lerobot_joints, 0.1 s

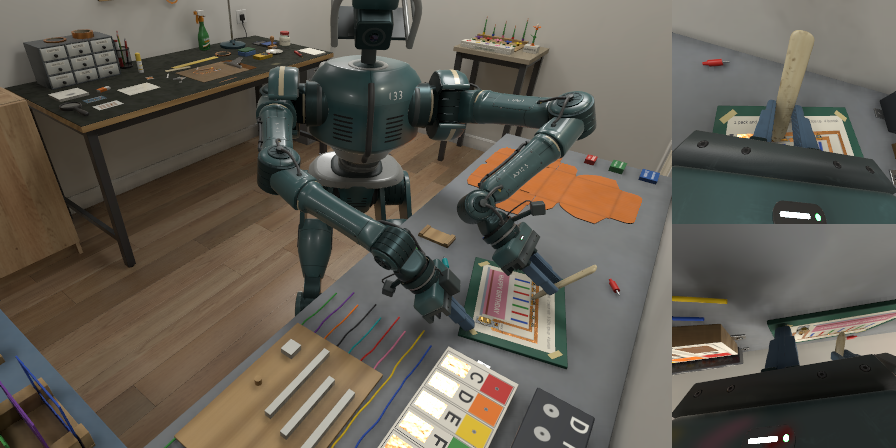R joints 84 0 -96 49 -63 40 -38, 608 150 23, 21 70 -68, -96 28 0, 0. L joints 108 39 -126 106 47 -94 125, 544 330 63, 50 69 -52, 80 -59 0, 23. Torso joints 265. Base. Camera 1166 -132 635, -82 5 -57, 4 100 3
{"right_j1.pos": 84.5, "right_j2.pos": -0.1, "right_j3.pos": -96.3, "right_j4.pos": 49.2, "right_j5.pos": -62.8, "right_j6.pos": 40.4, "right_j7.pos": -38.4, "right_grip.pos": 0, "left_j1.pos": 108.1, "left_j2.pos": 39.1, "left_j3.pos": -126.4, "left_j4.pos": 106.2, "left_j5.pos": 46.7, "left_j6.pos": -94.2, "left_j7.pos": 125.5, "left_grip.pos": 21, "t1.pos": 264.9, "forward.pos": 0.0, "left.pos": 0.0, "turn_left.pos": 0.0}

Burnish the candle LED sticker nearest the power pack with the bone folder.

{"right_j1.pos": 84.0, "right_j2.pos": -0.7, "right_j3.pos": -96.5, "right_j4.pos": 48.1, "right_j5.pos": -62.8, "right_j6.pos": 41.1, "right_j7.pos": -38.8, "right_grip.pos": 0, "left_j1.pos": 107.2, "left_j2.pos": 37.7, "left_j3.pos": -125.8, "left_j4.pos": 103.8, "left_j5.pos": 46.9, "left_j6.pos": -93.5, "left_j7.pos": 124.8, "left_grip.pos": 0, "t1.pos": 264.4, "forward.pos": 0.0, "left.pos": 0.1, "turn_left.pos": 0.0}
